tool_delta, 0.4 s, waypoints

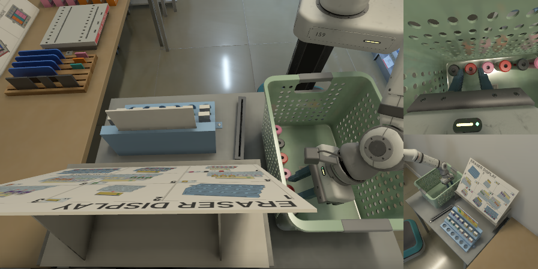R 184 552 166, -41 91 0, 0 -1 100, 34. Camera 1427, -6 86 50, 100 7 0

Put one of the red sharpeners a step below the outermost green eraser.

R493499532500500500500
